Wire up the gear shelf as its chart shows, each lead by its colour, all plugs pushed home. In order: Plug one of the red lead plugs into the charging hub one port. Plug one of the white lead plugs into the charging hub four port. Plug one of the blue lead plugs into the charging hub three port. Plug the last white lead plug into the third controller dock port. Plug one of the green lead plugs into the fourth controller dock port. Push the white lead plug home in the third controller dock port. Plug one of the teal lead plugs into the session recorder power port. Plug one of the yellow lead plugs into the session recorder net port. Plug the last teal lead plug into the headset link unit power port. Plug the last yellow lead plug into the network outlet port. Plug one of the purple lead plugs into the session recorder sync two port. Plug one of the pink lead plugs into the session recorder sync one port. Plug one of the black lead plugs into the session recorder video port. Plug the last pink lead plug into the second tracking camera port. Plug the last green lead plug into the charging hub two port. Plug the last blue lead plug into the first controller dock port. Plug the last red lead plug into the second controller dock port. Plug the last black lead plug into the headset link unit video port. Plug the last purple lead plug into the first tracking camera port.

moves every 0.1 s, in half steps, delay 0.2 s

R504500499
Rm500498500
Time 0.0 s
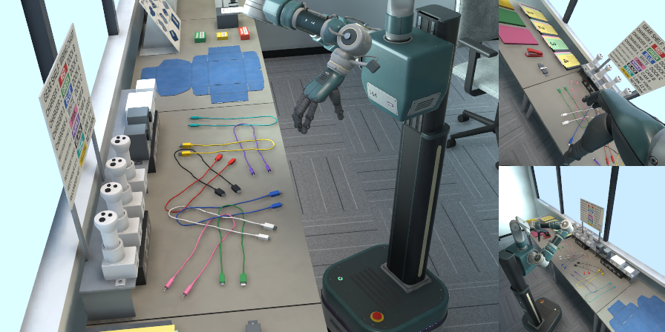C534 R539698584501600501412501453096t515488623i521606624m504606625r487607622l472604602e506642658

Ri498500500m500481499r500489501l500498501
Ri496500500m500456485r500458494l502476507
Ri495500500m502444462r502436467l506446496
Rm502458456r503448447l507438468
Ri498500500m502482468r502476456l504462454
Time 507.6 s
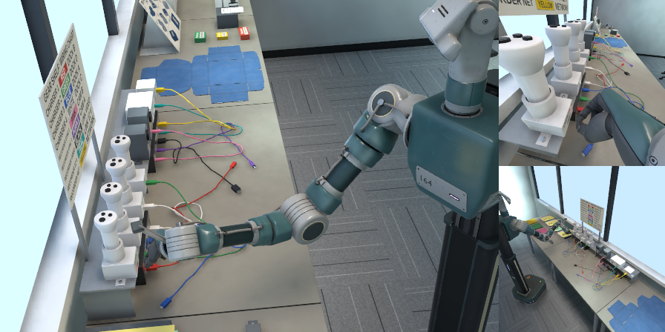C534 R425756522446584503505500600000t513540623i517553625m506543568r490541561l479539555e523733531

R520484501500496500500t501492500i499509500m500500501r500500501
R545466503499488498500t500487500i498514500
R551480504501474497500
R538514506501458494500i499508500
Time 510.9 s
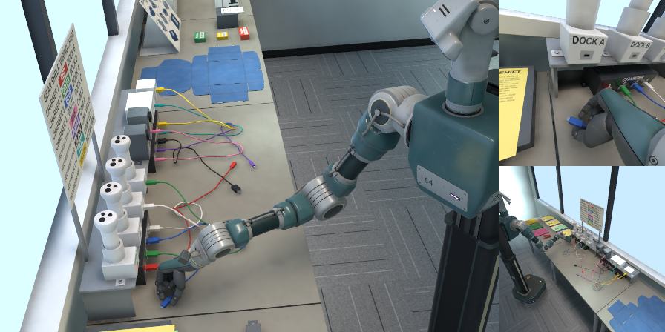C534 R434787520477591465417500555009t516529625i515563626m506543574r490540566l479539559e539744564

Rt499506500i501494500
R503500501t499507499i500494500
R503500501t499507498i500494498
R503490501t500513495i502488495m500500498r500500497l500501498
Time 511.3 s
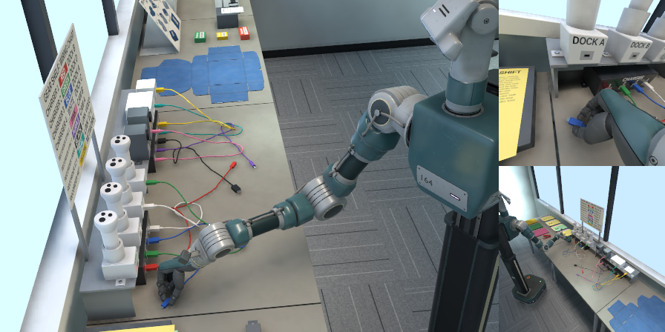C534 R433787520476591465417500555004t516532626i516558626m506543574r490540566l479539559e539744564

R503476501t501520492i503482491m501500497l501500497
R503448501t501515495i502486494r500500497l501500497
R503430501t501509497i502491497m500500497r500500497l501501497
R503446501m500500497r500500497l501500497
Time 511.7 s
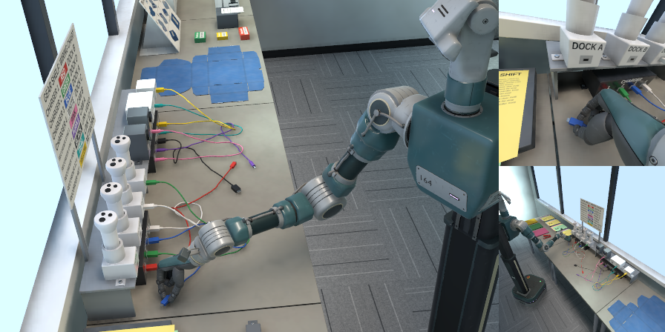C534 R433784520477591465417500555001t515534624i516557625m506543572r490540564l479539557e539744564

R502474499m500500497r500500497l500500498
R502490499t501509498i501491497m500500497r500500497l500500498
hold
Rm500500497r500501498l500501498
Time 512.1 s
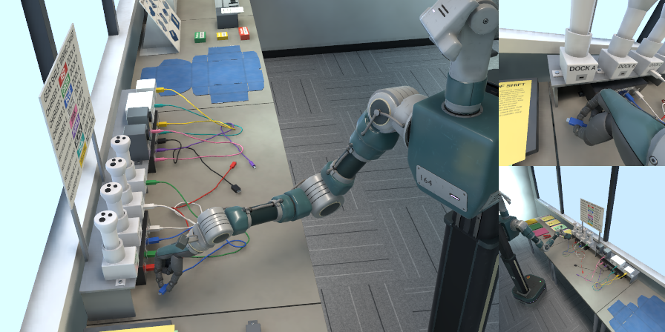C534 R433774520476591465417500555002t515533624i517558626m507543569r490540560l479539554e538743565

hold
Rm500500497r500501498l500501499
hold
R508484502498504501500
R518458502498514501500t502509497m500501499r499501499l500501499e500500500
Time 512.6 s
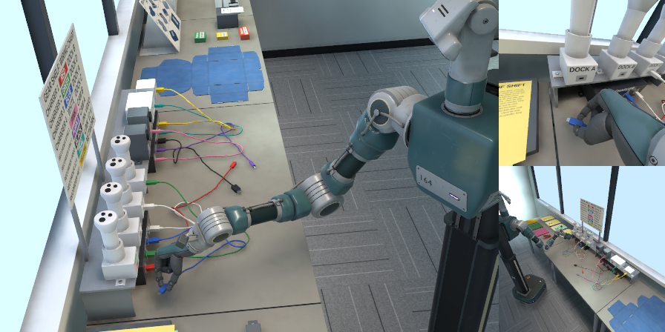C534 R433774520476591465417500555002t515533625i516558626m507544565r490541557l479540552e538743565

R528448503498528501500
R536460503498546501500t502510497i502490497m500501499r499502499
R533474502497558502500t501512497i502488496
R518472502498562504500t501514496i502486495
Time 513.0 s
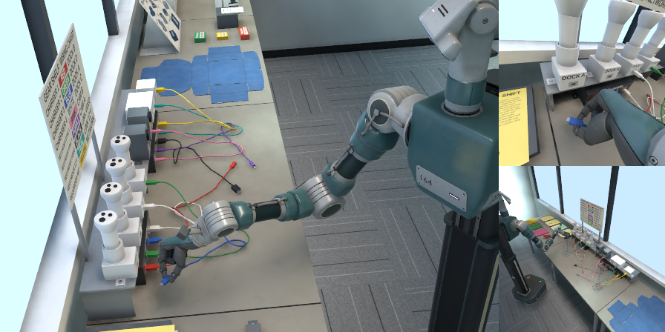C534 R437767522471590468426500567003t516533624i516558626m507544564r490542556l478542551e539743564

R504468502498562504500t501516495i502484494
R497464502499562503500t502517494i503483493e464484428
R492466503499558503500t503519493i504481492
R488468503499552503500
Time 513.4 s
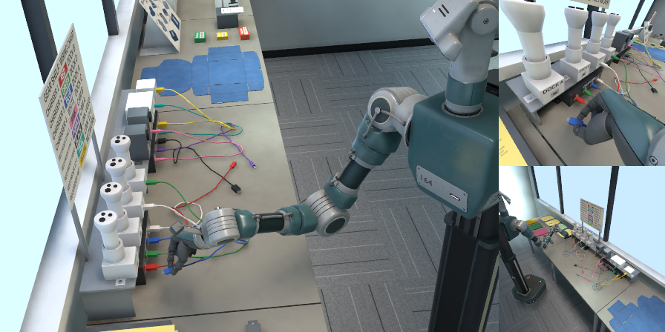C534 R439761523457589482462500593002t515534624i516557626m507545563r490543556l478542551e539745550

R480478499499538503500t502516495i502484494
R470488498501522502500t502513496i498485494
R470496498500510500500t504508498i497490496m500500499
R480498499500504500500i499491497
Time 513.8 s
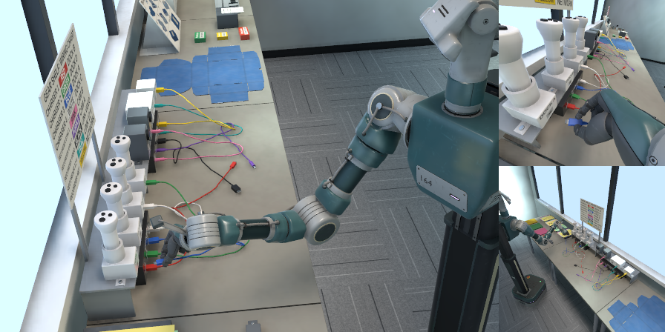C534 R435755524452588497495500600002t514535624i519557626m507545563r490543556l478542551e531740537

R493498500
R500498500
hold
hold
